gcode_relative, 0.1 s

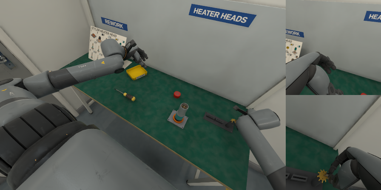R 665 -250 108, 5 1 -100, 94 -33 4, 0, tips 18 37 121, 24 52 121, 6 44 73, -13 40 65. L 567 343 318, 38 -55 -74, -82 -57 0, 56, tips 17 -10 124, 27 -83 125, 6 -83 125, -13 -40 66. Base. Head 35 52. Camera 112 42 715, 51 35 -79, 57 -82 0

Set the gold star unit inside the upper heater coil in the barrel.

T1 G91 G1 X-0.2 Y1.1 Z-2.8 A0.0 B0.0 C0.0 S7.2
T1 M100 (thumb) 0.1 -0.9 0.6
T1 M100 (index) 0.4 2.1 0.9
T2 G91 G1 X0.0 Y0.0 Z0.0 A0.0 B0.0 C0.0 S56.4
